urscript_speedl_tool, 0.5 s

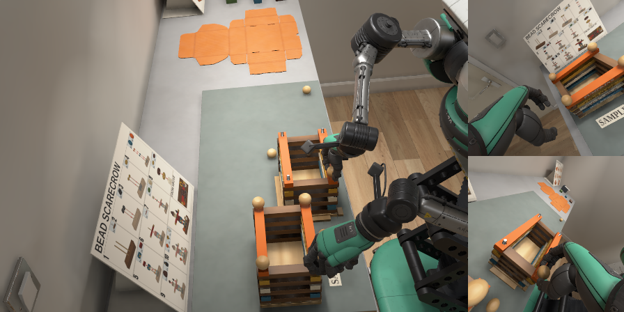R 161 877 889, -1 100 0, -14 0 99, 23, tips 15 27 124, 24 65 125, 6 64 125, -10 42 56, -22 42 51. L 117 836 585, 0 100 1, 100 0 2, 44, tips 15 -17 125, 24 -76 125, 6 -77 125, -10 -40 66, -22 -39 59. Base. Camera 1886, -6 67 74, 100 10 0

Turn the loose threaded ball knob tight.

speedl(in_tool([0.001, -0.001, 0.002, 0.01, 0.00, -1.19]), a=5) # right
rq_move(165) # right
set_thumb([0.000, -0.020, 0.002]) # right
set_index([0.000, 0.018, 0.002]) # right
set_middle([0.000, 0.021, 0.003]) # right
set_ring([0.001, -0.001, 0.002]) # right
set_little([0.000, 0.000, 0.000]) # right
speedl(in_tool([0.000, 0.000, 0.000, 0.00, 0.00, 0.00]), a=5) # left
rq_move(138) # left
set_thumb([0.000, 0.000, 0.000]) # left
set_index([0.000, 0.000, 0.000]) # left
set_middle([0.000, 0.000, 0.000]) # left
set_ring([0.000, 0.000, 0.000]) # left
set_little([0.000, 0.000, 0.000]) # left
set_base([0.000, 0.000, 0.000])
